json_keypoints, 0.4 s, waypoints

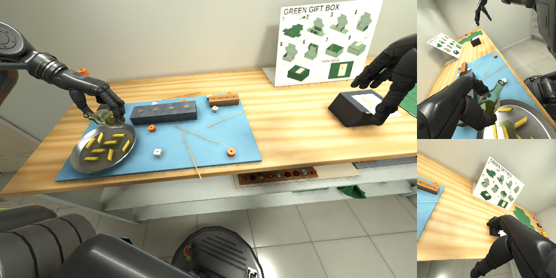R 470 -178 214, 0 0 -100, 100 0 0, 96, tips 15 -12 123, 21 106 124, 4 106 125, -13 107 122, -28 104 102. L 331 426 127, -19 -17 -97, -51 86 -5, 41, tips 15 -17 124, 24 -72 125, 6 -74 125, -10 -43 56, -22 -42 51. Base. Head 20 43. Camera 151 30 396, 57 25 -79, 34 -94 -6
{"right": {"points": [469.8, -177.4, 334.0, 411.5, -177.5, 214.2, 527.5, -177.6, 213.9], "thumb": [14.9, -12.0, 123.1], "index": [21.1, 105.6, 124.2], "middle": [3.9, 106.3, 125.3], "ring": [-12.6, 106.7, 121.6], "little": [-28.2, 104.4, 102.2]}, "left": {"points": [354.0, 446.9, 242.5, 315.5, 452.2, 125.0, 346.6, 400.2, 128.1], "thumb": [15.3, -17.0, 124.4], "index": [23.9, -71.9, 125.4], "middle": [6.4, -73.6, 125.1], "ring": [-9.9, -43.3, 55.7], "little": [-22.0, -42.3, 50.8]}, "base": [0.0, 0.0, 0.000], "head": [0.349, 0.750]}

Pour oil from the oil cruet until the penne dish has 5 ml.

{"right": {"points": [469.8, -177.7, 334.0, 411.6, -177.7, 214.1, 527.6, -177.7, 213.9]}, "left": {"points": [356.9, 459.6, 233.7, 343.3, 485.3, 115.0, 357.8, 441.9, 112.8], "thumb": [17.2, -40.0, 119.4], "index": [22.7, -61.0, 123.2], "middle": [6.1, -62.5, 122.0], "ring": [-10.0, -43.5, 55.5], "little": [-21.6, -42.3, 50.8]}, "base": [-0.2, -0.1, 0.000]}
